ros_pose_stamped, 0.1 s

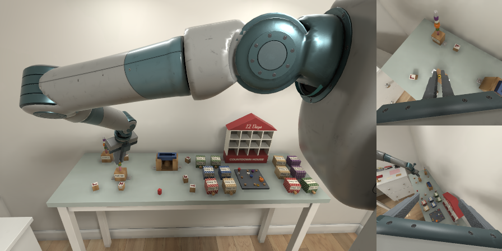R 541 -32 598, 23 72 -65, 91 -40 -13, 128. L 433 727 108, 24 33 -91, 80 -59 0, 12. Base. Camera -265 318 662, 90 11 -43, 13 -99 4
right_pose: {position: {x: 0.5413, y: -0.0320, z: 0.5980}, orientation: {x: -0.775, y: -0.475, z: -0.314, w: 0.275}}
right_gripper: {position: 0.1280}
left_pose: {position: {x: 0.4328, y: 0.7269, z: 0.1080}, orientation: {x: -0.873, y: -0.441, z: -0.186, w: 0.093}}
left_gripper: {position: 0.0122}
base: {forward: 0.0000, left: 0.0000, turn_left: 0.000}

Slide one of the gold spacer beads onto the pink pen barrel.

right_pose: {position: {x: 0.5412, y: -0.0320, z: 0.5980}, orientation: {x: -0.775, y: -0.474, z: -0.314, w: 0.276}}
left_pose: {position: {x: 0.4320, y: 0.7276, z: 0.1084}, orientation: {x: -0.873, y: -0.441, z: -0.186, w: 0.093}}
left_gripper: {position: 0.0242}
